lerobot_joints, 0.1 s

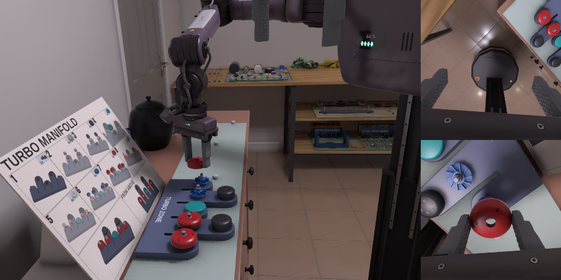R joints 96 65 -114 108 -72 -4 116, 426 -318 94, 0 -1 -100, 27 -96 1, 53. L joints 147 9 -131 83 -74 59 151, 506 86 436, 0 0 -100, 0 -100 0, 110. Torso joints 874. Camera 861 425 475, -51 -79 -35, -83 56 -5
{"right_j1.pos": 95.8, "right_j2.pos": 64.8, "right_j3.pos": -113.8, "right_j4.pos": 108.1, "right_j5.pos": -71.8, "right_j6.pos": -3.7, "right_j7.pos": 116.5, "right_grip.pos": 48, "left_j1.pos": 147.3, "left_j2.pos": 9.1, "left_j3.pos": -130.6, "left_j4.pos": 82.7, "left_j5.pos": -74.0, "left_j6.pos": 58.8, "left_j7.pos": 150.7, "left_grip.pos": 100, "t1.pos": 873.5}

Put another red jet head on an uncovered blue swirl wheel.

{"right_j1.pos": 93.0, "right_j2.pos": 56.8, "right_j3.pos": -112.1, "right_j4.pos": 103.7, "right_j5.pos": -70.5, "right_j6.pos": -2.9, "right_j7.pos": 121.1, "right_grip.pos": 43, "left_j1.pos": 147.4, "left_j2.pos": 9.1, "left_j3.pos": -130.5, "left_j4.pos": 82.8, "left_j5.pos": -74.0, "left_j6.pos": 58.8, "left_j7.pos": 150.9, "left_grip.pos": 100, "t1.pos": 873.5}
